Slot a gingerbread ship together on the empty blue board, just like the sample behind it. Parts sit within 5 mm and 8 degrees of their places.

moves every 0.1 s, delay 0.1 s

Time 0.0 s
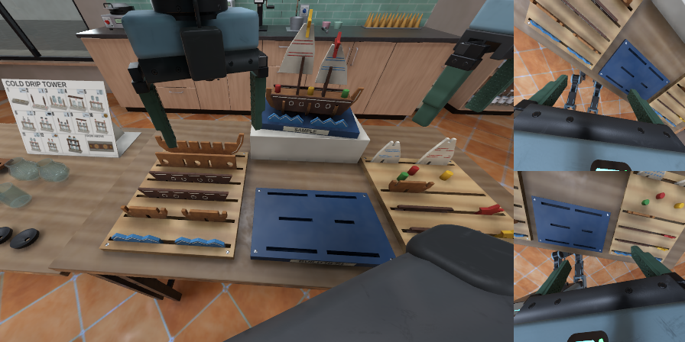C546 R575533311500600500595500532110e630495260 L486535304500600501594499533110e423497263 E480547

hold
R500497500 L500497500e500503503
R500491500e503499505 L500490499e500505507
R500483499501500500500e504495507 L500482499501500500500e501502508
R501476499e503488505 L501476500e503496506
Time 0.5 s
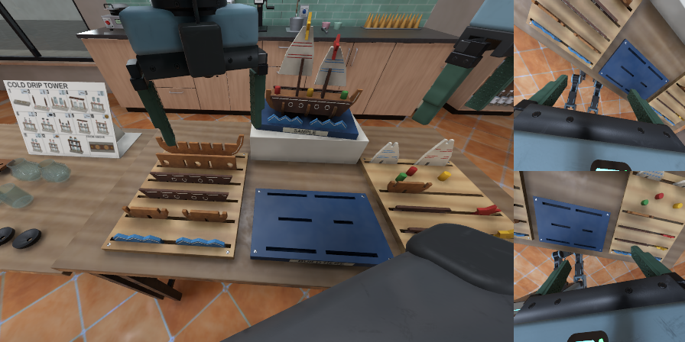C547 R575532312500600501595500532110e631498262 L486534304500600502594499533110e423501266 E480547

R500472499e500482503 L501473500e505491504
R500476500e500481502 L500476499e504489502
R500479500e500480500 L499478500e503488501
R500481500e501480499 L500481500e503487501
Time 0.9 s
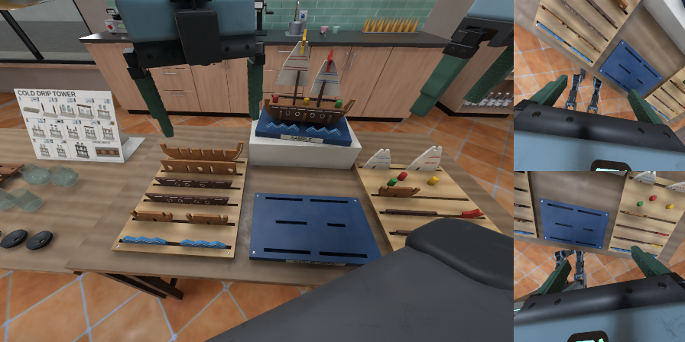C546 R574531314500600501595500532110e630500266 L485532307500600502594499533110e423506270 E480547

R500480500e501479499 L501480500e503486500
R500480500e500478499 L500481500e503486499
R499483501e500479499 L500484501e503488500
R499490501e501482500 L499491501499500500500e502493500
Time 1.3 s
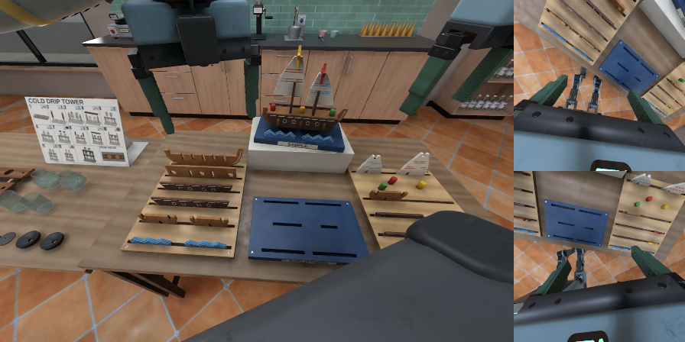C546 R573532318500600501595499532110e629501269 L484534310500600502594499533110e423510273 E480547

R500498502499500500500e501491502 L499499501e501500502
R500502501
L500502501
hold
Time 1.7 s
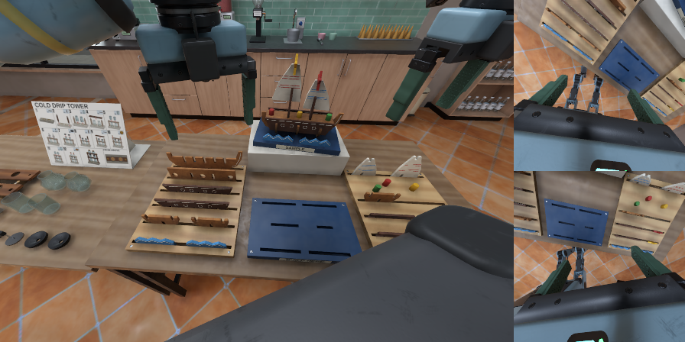C546 R572536320500600500595500532110e628501271 L483538313500600501594500533110e423514276 E480547

hold
B500499498
B501496489
B502490474
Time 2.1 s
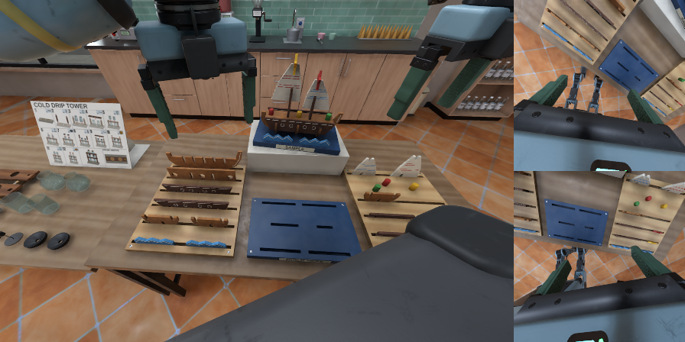C546 R572536320500600500595500532110e628501272 L483537313500600501595499533110e423514276 E480547

B504484458
B504478445
B505475436
B505473431
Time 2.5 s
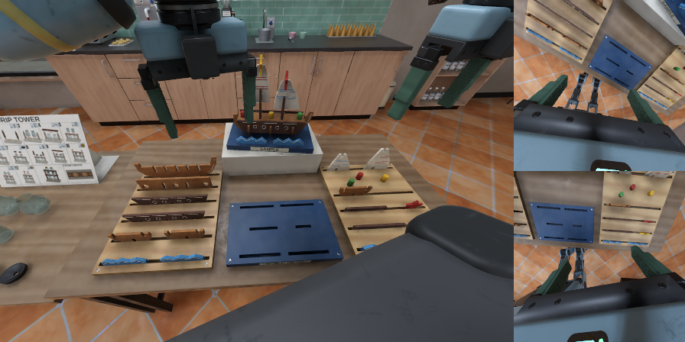C547 R572536320500600500595500532110e626501273 L483537313500600501595499533110e421514273 E480547

B505473431
B504475435
B504478443
B504483456
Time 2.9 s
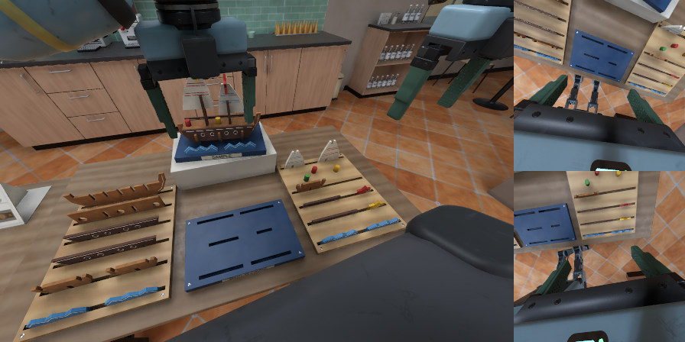C547 R572536320500600500595500532110e626501273 L483537313500600501594500533110e421514273 E480547

B503489471
B501496487
hold
hold
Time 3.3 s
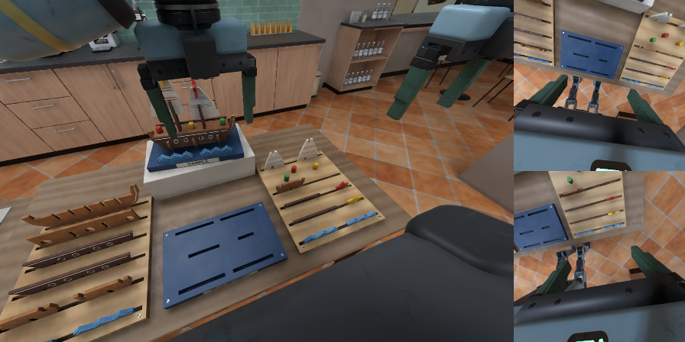C547 R572536320500600500595500532110e628501271 L483537313500600501594500533110e423514275 E480547

hold
hold
hold
hold
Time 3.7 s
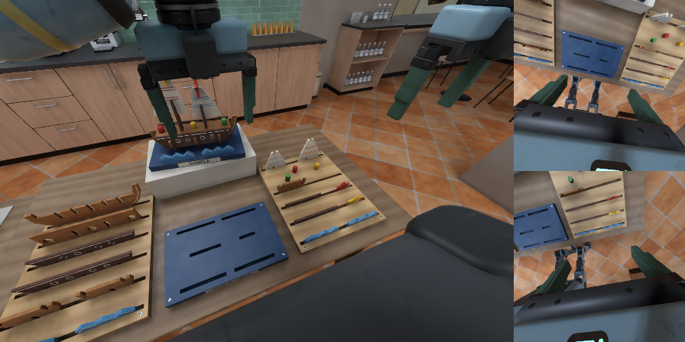C546 R572536320500600500595500532110e628501271 L483537313500600501595499533110e423514276 E480547

hold
E501500
E516500
E542501
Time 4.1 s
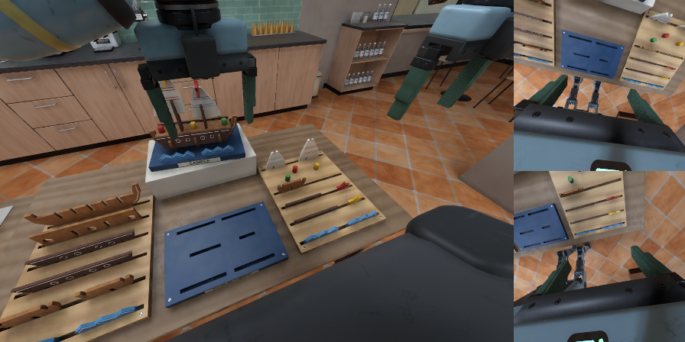C546 R572536320500600500595500532110e628501271 L483537313500600501595499532110e424514276 E480547

E567501
E576501
E562501
hold
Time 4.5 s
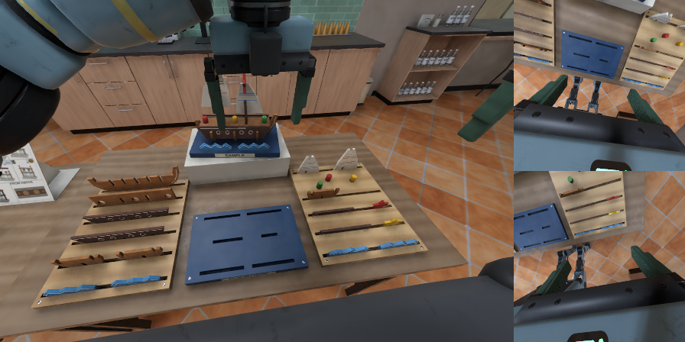C547 R593536298500600500600500506110e635501236 L505537314500600501600499507110e438514294 E495547

hold
hold
hold
hold
hold
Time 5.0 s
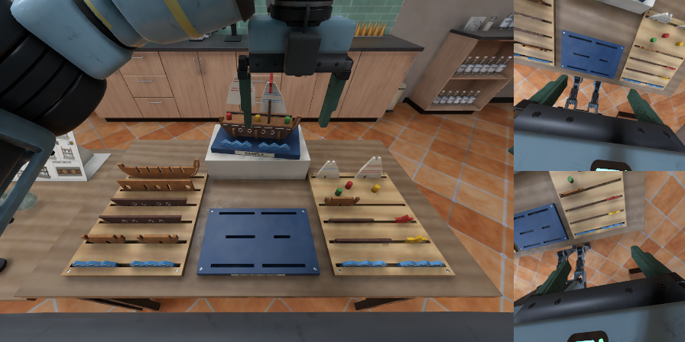C547 R599536290500600500600500497110e634501224 L513537314501600501600499498110e444514299 E500547

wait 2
L501501500499500499500
L502502499498500498500
L503503498497500497500e496500500
L505504497496500495500
L507505496494500493500e493502501
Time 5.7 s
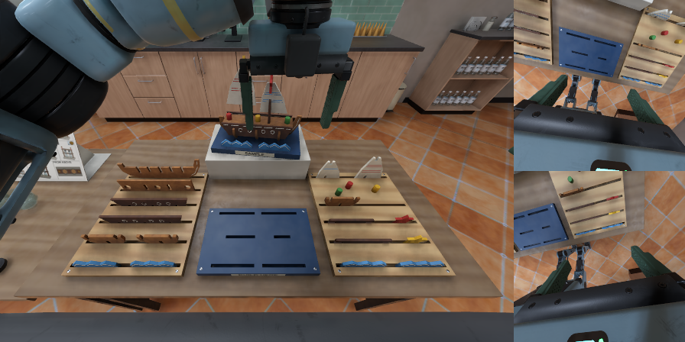C547 R599536290500600500600500497110e634501224 L513538313503600498600497498110e443514299 E500547

L508505496492500492500e492503501
L509505495491500490500e492505502
L510506495489499488500e490509504
L512504494488498487500e489508503
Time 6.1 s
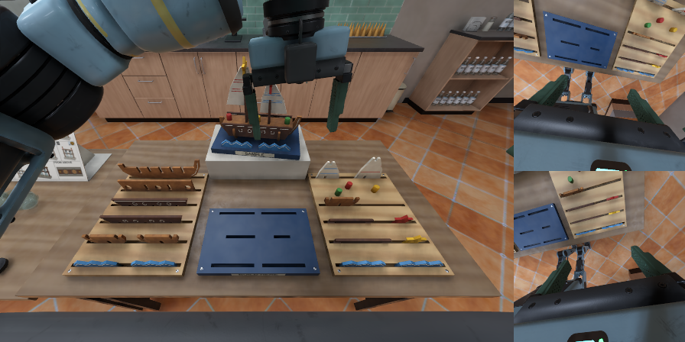C547 R599536290500600500600500497110e635501225 L517541311515598487599485499110e440516301 E500547

L514501494488496486500e489506502
L514500495486495484500e485508502
L515497496485494483500e485510502
L514494500484492482500e485509502
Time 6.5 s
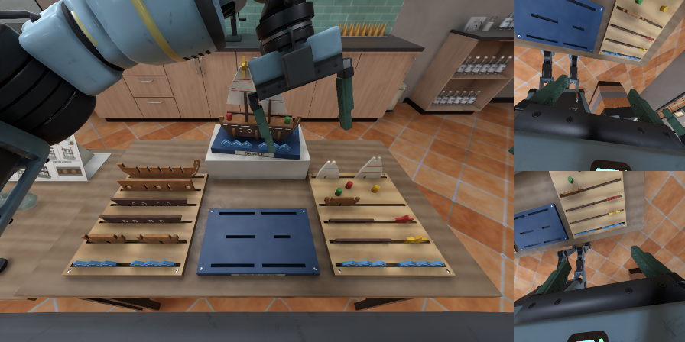C547 R599536290500600500600500497110e634501224 L522541309536589471593465508110e435519301 E500547

L515490503482490481500e483510501
L514488507481488480500e482511501
L512485513481486479500e481514501
L510483521480483479500e481512500
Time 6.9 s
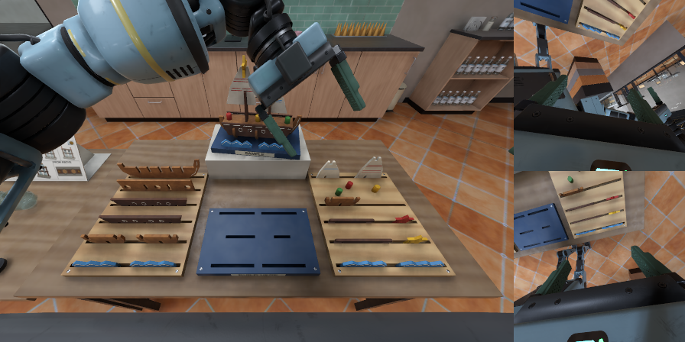C547 R599536289500600500600500497110e634501224 L529537309562565457578447533110e428523302 E500547

L506483529479480480500e479515499
L502483538478478480500e479514498
L496486546478476481500e477514496
L489491556477473483500e478514496
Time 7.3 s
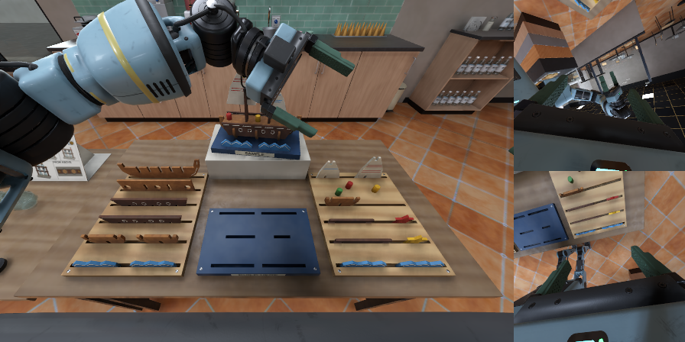C547 R599536290500600500600500497110e635501224 L532530322588529464547444569110e420529302 E500547

L481498564475470484500e477516495
L472507569475468486500e478516495
L463516572474467488500e477515493
L454529573473466490500e478515492
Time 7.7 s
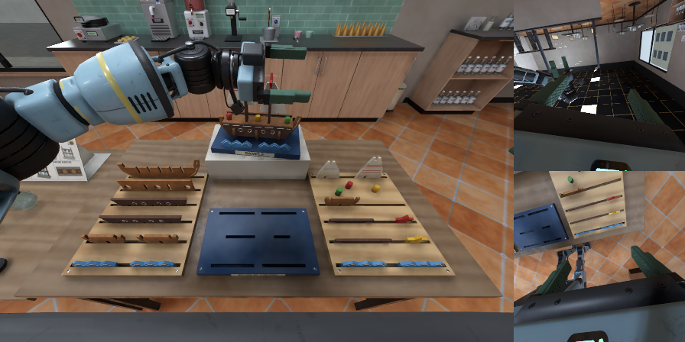C547 R599536290500600500600500497110e634501224 L524529348600500501499469595110e410535300 E500547

L445540571472465493500e478514491
L436548566471464495500e479513491
L430558559470464496500e480513490
L425565548470465497500e481512490
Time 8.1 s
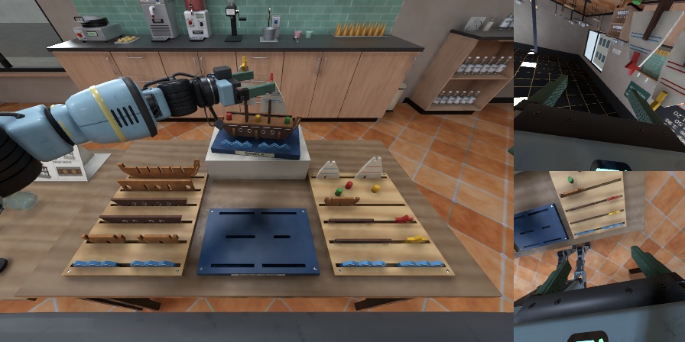C547 R599536290500600500600500497110e635501224 L502545379586501551450511586110e401541297 E500547

L421571535469466499500e482511490
L418578521467467500500e482511489
L420578506467469501500e484509489
L423576494468470502500e486508490
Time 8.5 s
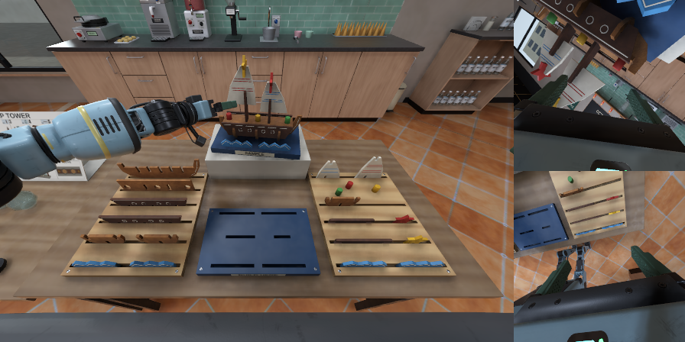C547 R599535289500600500600500497110e634501224 L464579396548536580416545530110e391547291 E500547

L431560488470471500500e490505492
L441541488473471496500
L452521491477470494500
L461512490479470493500
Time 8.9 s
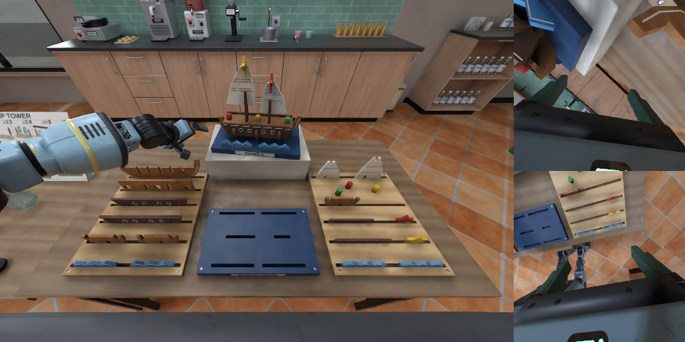C547 R599536290500600500600500497110e635501224 L438601392519566573415548479110e388549289 E500547

L468505488480472492500
L472503484481474492500
L477502482482476493500e502499501
L481502480483478494500e503501502
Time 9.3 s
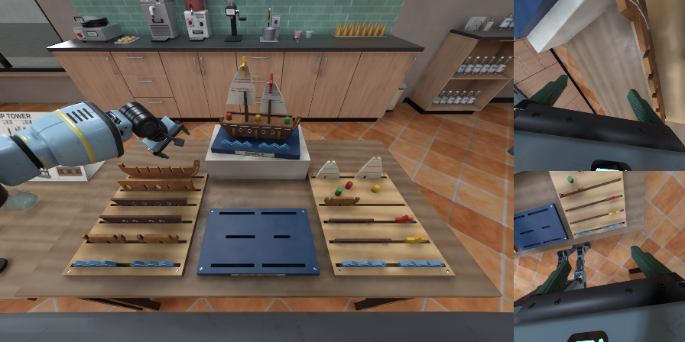C547 R599536290500600500600500497110e634501224 L423605386500585553439543433110e389547290 E500547

L485501479484480494500
L489498479485482494500
L492499478485483495500
L494497480486485496500
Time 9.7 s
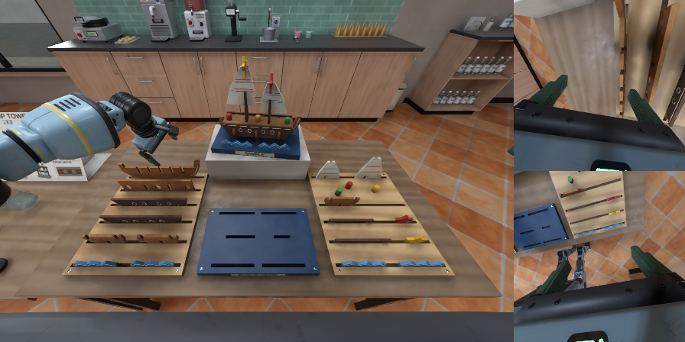C547 R599536290500600500600500497110e635501225 L416606377496595530467527410110e390547290 E500547

L496496482488488496500
L497496484489490496500
L498496485490491497500
L499496487492492497500
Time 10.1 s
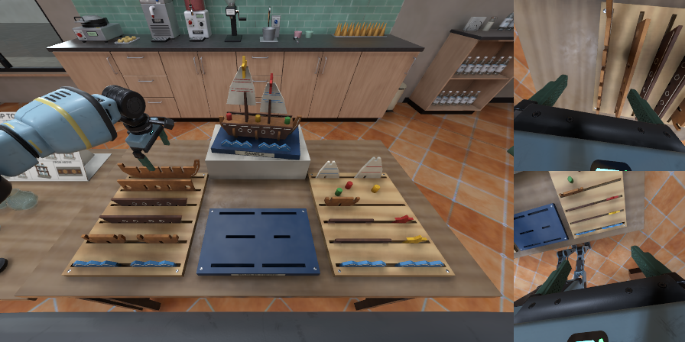C547 R599536290500600500600500497110e635501225 L414604369497599512487511402110e390546291 E500547

L500497490494494498500
L499498492495496499500
L500498495496497499500
L500498497
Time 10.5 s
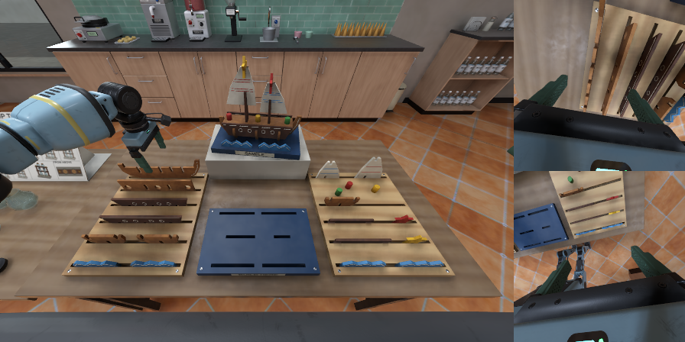C547 R599536290500600500600500497110e635501224 L413603365500600502496502400110e391546291 E500547

hold
hold
R500501500500500500460 L500501501500500500460
R500506498500502501460 L500505504500500500460
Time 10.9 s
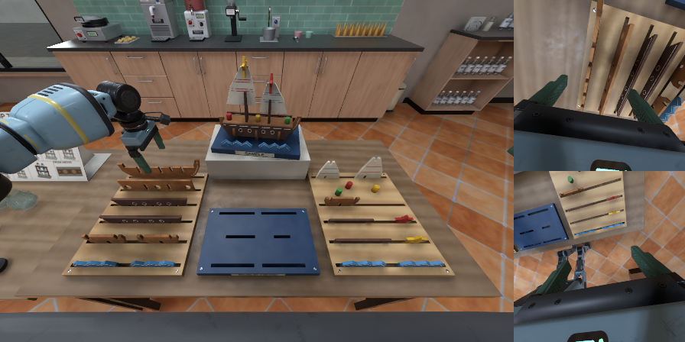C547 R599536290500600500600500497110e635501224 L413602364500600500498500400110e391545291 E500547

R501514496500504502460 L500510507500500500460
R501526493500508503460 L499517514
R501537489499513505460 L500522519
R501544488498518506461 L500523515500500500500
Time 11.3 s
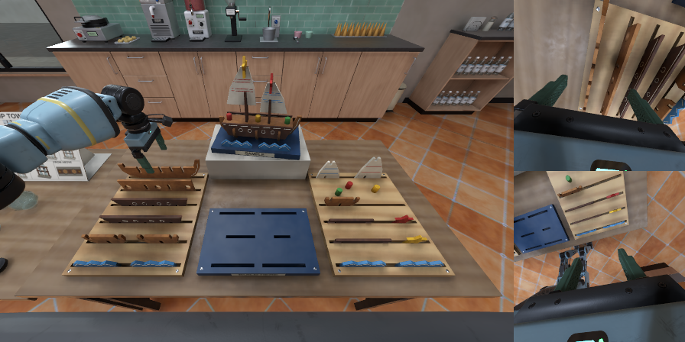C547 R599544287497600500599503488051e640511223 L413608369501600499498499400106e398549295 E500547

R500546488498521507500 L500521507500500500460
R498547488498523506500 L500517503500500500460
R495548489497525505500e508592510 L500513501500500500460
R494550492496527505500e499583504 L500508501501500500464
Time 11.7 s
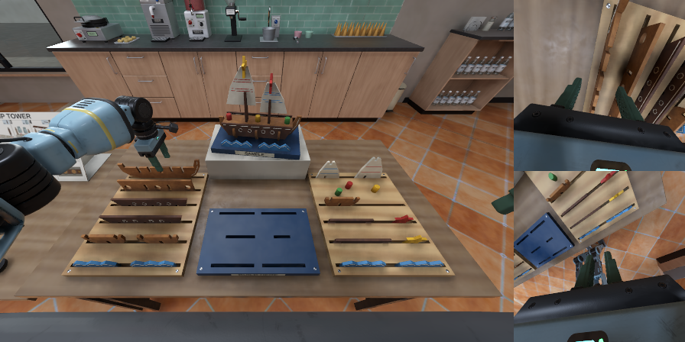C547 R598562283488599500592511461019e645533222 L413615372501600499498499400056e402552297 E500547

R493556492494531503500
R490559493494535501500 L500500500
R484560497494536498500e495523490 L500501499
R480558502494535496500e502494497
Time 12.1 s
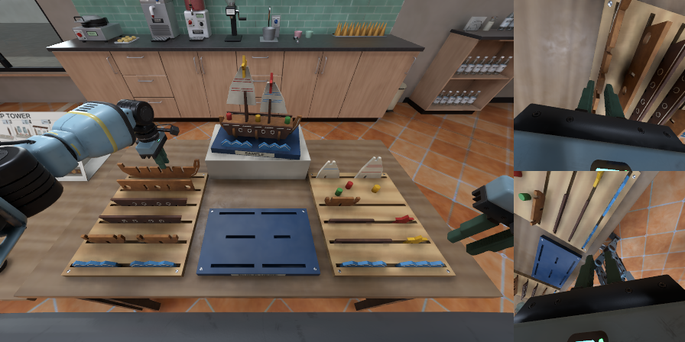C547 R595585279483599500564511424019e643564221 L413617372501600500498500400020e402553296 E500547

R481544505496527495500e504481509
R484529507498519496500e500497516
R486521507499514497500e492523518
R486521507499513497500
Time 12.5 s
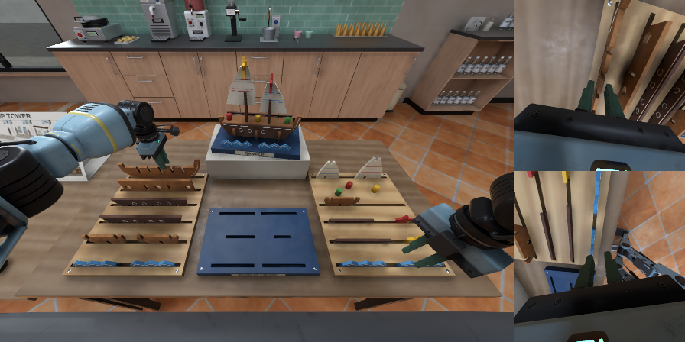C547 R586606281490599499526502404019e642566226 L413618372501600500498500400020e402553296 E500547

R484522508500513496500e486533519
R479527508500514494500e485527524
R478529506499514494500e486520524
R484526502500511496500e490512515
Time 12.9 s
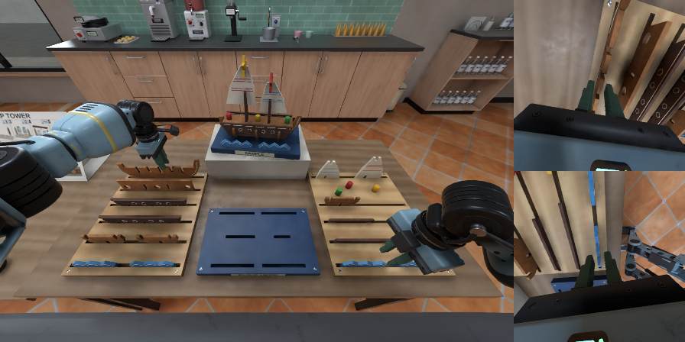C547 R579615284495600499509500400019e637576233 L413617371501600500498500400020e401553296 E500547

R491522499500507497500e494509505
R496515498e497507500
R499509499
hold
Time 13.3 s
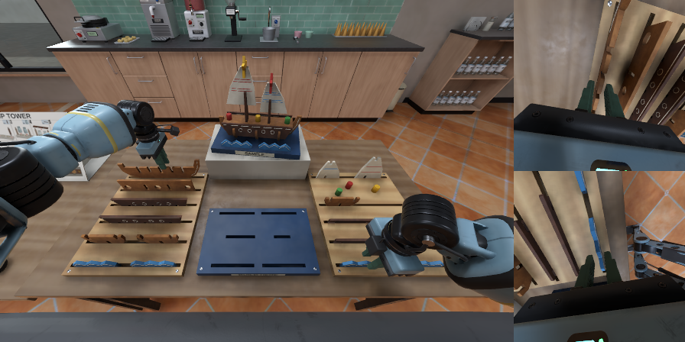C547 R575625285500600499498499400019e634580237 L413617372501600500498500400020e402553296 E500547

hold
hold
R500500500
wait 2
R500506501501501501500 L499500499499500501500
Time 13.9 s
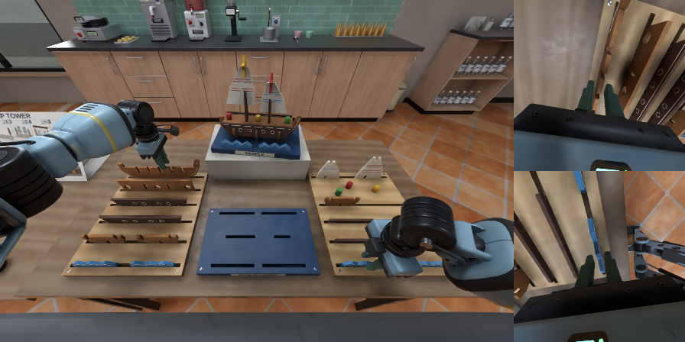C547 R575626284500600499498499400019e634581237 L413617371501600500498500400020e402553296 E500547

R500512502 L498501498499500502500
R501516501 L499505498
R500516500 L499509499
R500512500 L500514500
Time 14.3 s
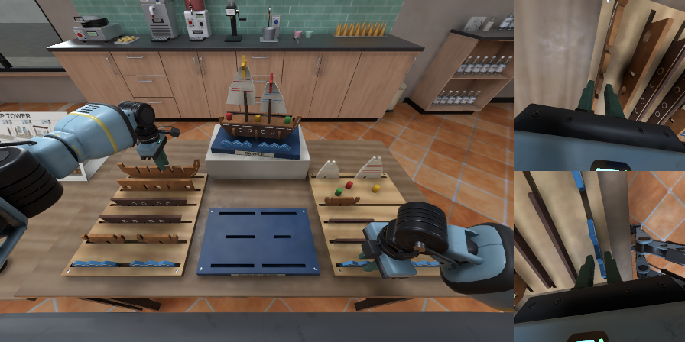C547 R575631285499600500497500400019e634581235 L413619371499600499498499400020e402553296 E500547

R500507500500500500480 L500515500
R500504500 L500512500
L500507500500500500480
L500504500
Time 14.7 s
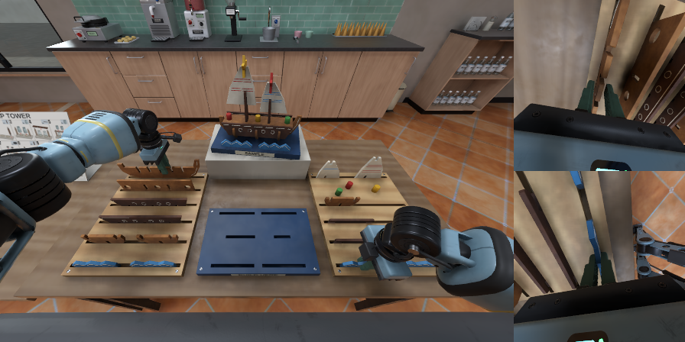C547 R575634285500600500497500400007e634583234 L413624371499600499498499400012e403557297 E500547

R500500500
hold
L500500500
L500495500
L500487500
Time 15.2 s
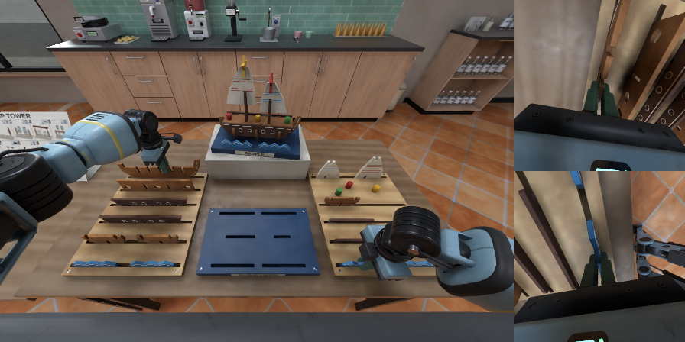C547 R575634285500600500497500400007e634583234 L413624371499600499498499400007e404557297 E500547

L502473499
L507463496
L520458488e483478493
L532461479500500500500e481479491
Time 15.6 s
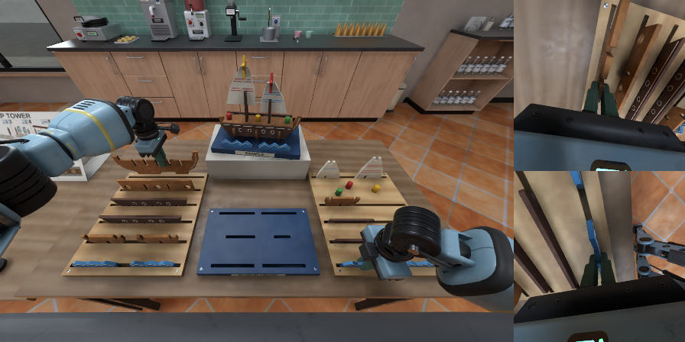C547 R575634285500600500497500400007e634583234 L415612369499600499498499400007e400552296 E500547

L543471471e484485491
L549481467e490492494
L552490466e497496498
L553495466e502499501
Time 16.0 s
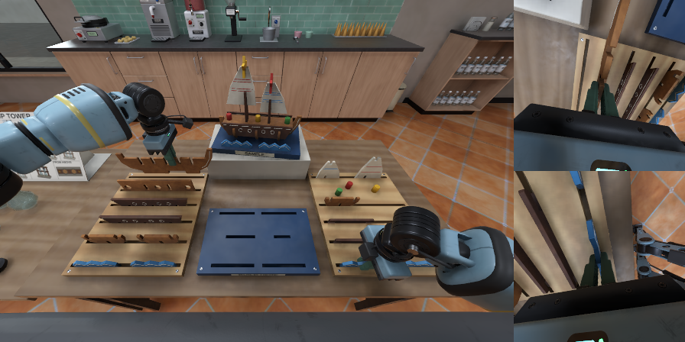C547 R575634285500600500497500400007e634583235 L433601357498600500498500400007e393546293 E500547

L554499465e508501505
L555502465e512502507
L554505465e516503509
L554507465e520505511
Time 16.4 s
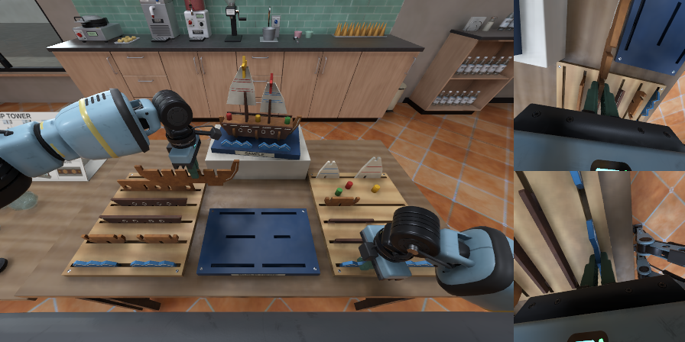C547 R575634285500600500497500400007e634583235 L459602340498600500498500400007e398546295 E500547

L553509466e524506512
L552510466e527507512
L551511466e531508512
L551513466e534509511
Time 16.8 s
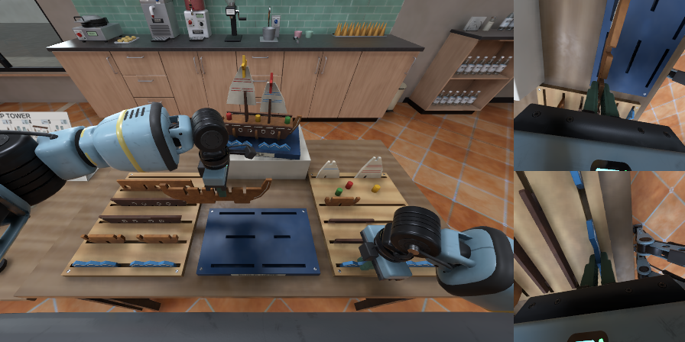C547 R575634285500600500497500400007e634583234 L478605326498600500498500400007e406548299 E500547

L549514468e536510510
L546514470e536510508
L539514474e532510505
L530512480500500499500e526508503
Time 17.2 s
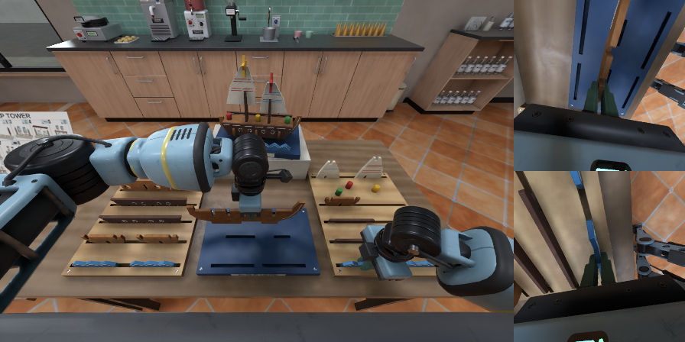C547 R575634285500600500497500400007e634583234 L498612313498600500498500400007e422552303 E500547

L521511486
L513511491
L507509496
L502509498
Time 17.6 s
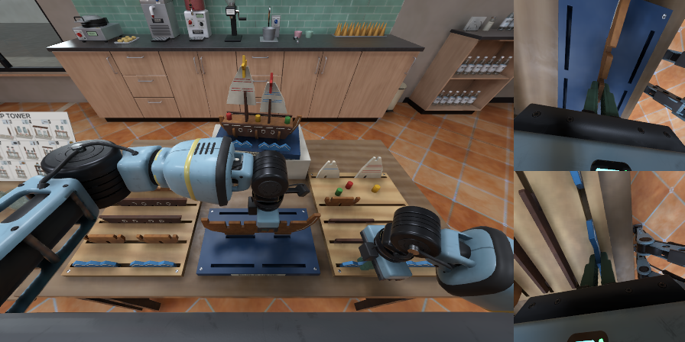C547 R575634285499600500497500400007e634583234 L506617307499600500498500400007e431555303 E500547

L500505500
hold
hold
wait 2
L499502500
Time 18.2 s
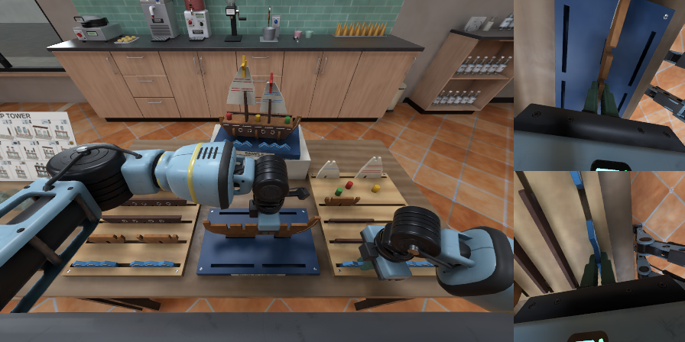C547 R575634285500600500497500400007e634583234 L506619307499600500498500400007e431557303 E500547

L498505500501500501500
L498507500
L500507500
L500507500
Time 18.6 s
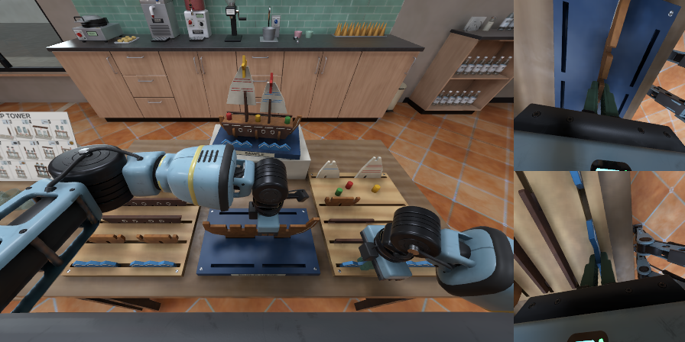C547 R575634285499600500497500400007e634583234 L506621307498600501498500400007e431558303 E500547

L500508500
L500507500
L500506500
hold
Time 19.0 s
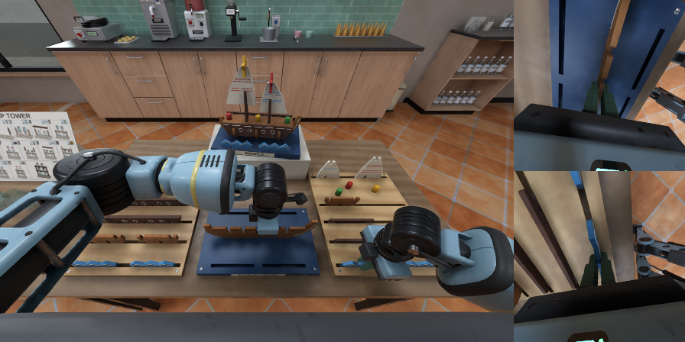C547 R575634285499600500497500400007e634583234 L506624307498600500498500400007e431560303 E500547

hold
L500501500500500500513
hold
hold
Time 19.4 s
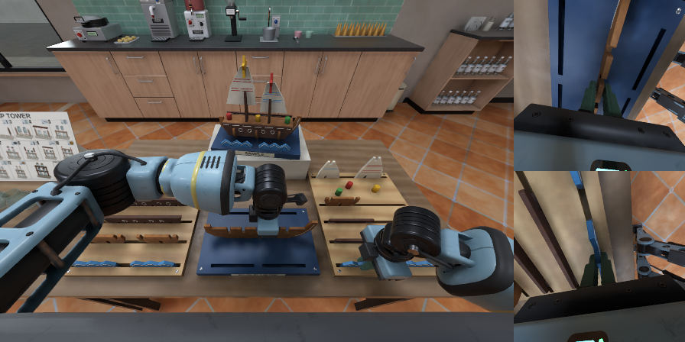C547 R575634285500600500497500400007e634583234 L506625307498600500498500400020e431560303 E500547

hold
R500499500 L500499500
R500495500 L500494500
R500488500 L500488500
R499476501 L500480500
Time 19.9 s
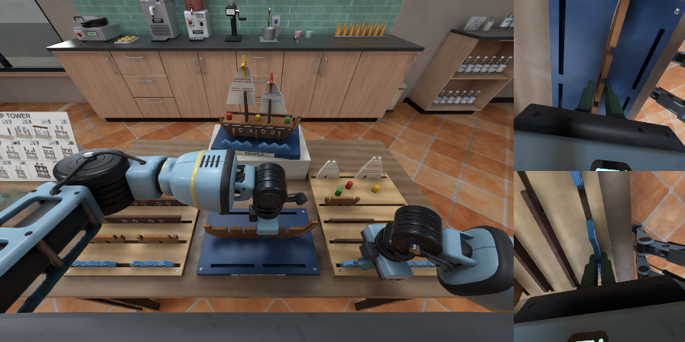C547 R575632285499600500497500400007e634582235 L506623307498600501498500400020e431560303 E500547

R497464502 L497475500
R490455508 L485476500
R481452513 L472480499
R473457519 L459486498e460488494
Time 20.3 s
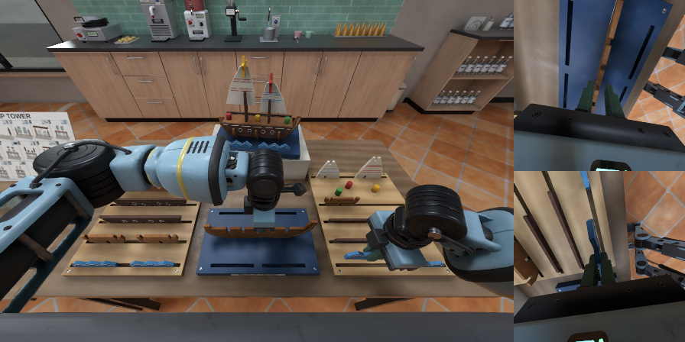C547 R572616287499600500497500400007e633581241 L501613307498600501498501400020e428555303 E500547

R469464522e474496553 L452490498e454489490
R464472526e475482555 L447494498e449493485
R458478531e472476555 L443497497e446496479
R453485534e469472551 L439499497e444496473
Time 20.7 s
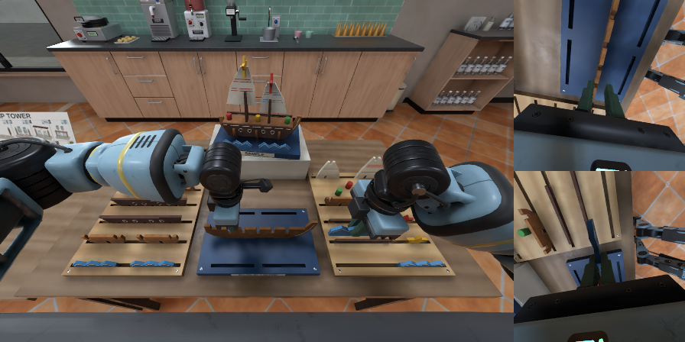C547 R555601300500600500497500400007e619577269 L477609306498600501498501400020e402551297 E500547

R451492535e468468546 L438502498e445496468
R451501535e468467539 L439504497
R452510534e467468534 L439506497
R456521533e466481526 L443509497
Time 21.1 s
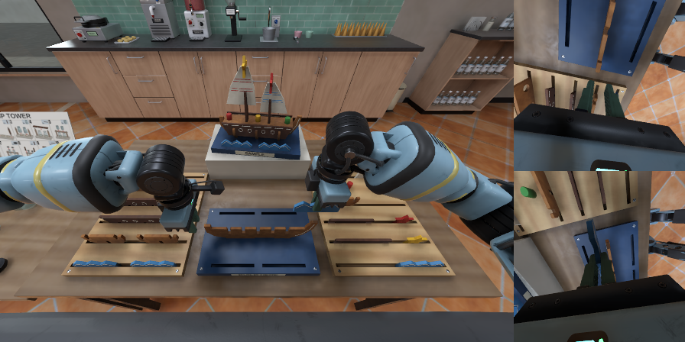C547 R538600313500600500497500400007e609566284 L455610305499600500498500400020e385549286 E500547

R460532530e464501518 L449513497
R468538524 L461515498
R477542517 L473517499
R487539510 L485516500
